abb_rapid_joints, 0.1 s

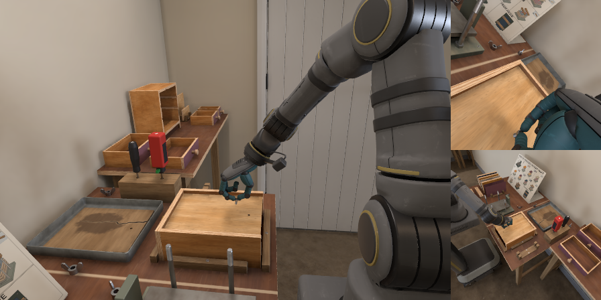R joints 90 17 27 119 44 41 -103, 307 -297 113, 0 0 -100, 100 9 1, 0, tips 15 28 90, 16 45 92, 6 37 57. Torso joints 529. Base. Camera 235 296 479, 14 -92 -36, -99 -14 -4
MoveAbsJ [90.4,17.2,26.7,118.6,43.9,41.4,-103.3], vmax, fine, tool0;
g_MoveTo 0.0;
Set_thumb [14.6,28.3,90.3];
Set_index [15.7,44.9,91.9];
Set_middle [5.6,36.6,57.0];
Set_torso [528.6];
Set_base [0.0,0.0,0.0];

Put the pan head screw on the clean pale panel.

MoveAbsJ [93.7,16.6,25.6,121.6,45.3,42.0,-109.1], vmax, fine, tool0;
Set_thumb [14.7,30.7,88.9];
Set_index [16.2,43.0,90.3];
Set_middle [5.6,36.7,57.2];
